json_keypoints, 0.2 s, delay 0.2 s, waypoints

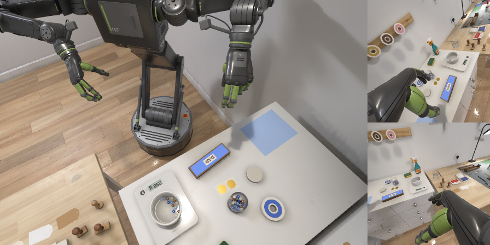R 383 17 261, -16 63 -76, 98 15 -8, 93, tips 15 -7 125, 21 102 126, 4 101 125, -13 102 122, -28 101 104. L 374 469 316, 5 -9 -99, -97 -23 -2, 71, tips 15 -5 125, 24 -92 126, 6 -91 125, -10 -40 66, -21 -39 59. Camera 790 466 799, -50 -17 -85, -25 97 -5
{"right": {"points": [402.5, -58.2, 353.2, 327.5, 8.1, 266.0, 439.3, 25.5, 257.0], "thumb": [14.9, -7.0, 124.5], "index": [21.1, 101.5, 125.6], "middle": [4.0, 101.4, 125.3], "ring": [-12.5, 101.7, 121.7], "little": [-28.2, 101.3, 104.0]}, "left": {"points": [367.9, 480.9, 435.1, 329.2, 459.1, 314.6, 418.0, 479.9, 316.9], "thumb": [15.2, -4.8, 125.1], "index": [23.5, -91.6, 125.9], "middle": [6.2, -90.7, 125.4], "ring": [-10.0, -40.3, 65.9], "little": [-21.1, -39.2, 59.0]}}

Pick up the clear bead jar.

{"right": {"points": [431.1, -106.3, 236.0, 343.5, -15.3, 195.1, 452.5, 15.6, 187.9], "thumb": [15.0, -7.4, 124.8], "middle": [4.0, 101.6, 125.3], "little": [-28.2, 101.3, 104.2]}, "left": {"points": [426.0, 555.9, 373.8, 394.2, 519.0, 254.1, 482.4, 557.2, 257.4], "thumb": [15.2, -0.9, 124.2], "index": [23.5, -92.1, 125.1], "middle": [6.2, -92.5, 125.4], "ring": [-9.9, -40.3, 66.7], "little": [-21.5, -39.1, 60.0]}}
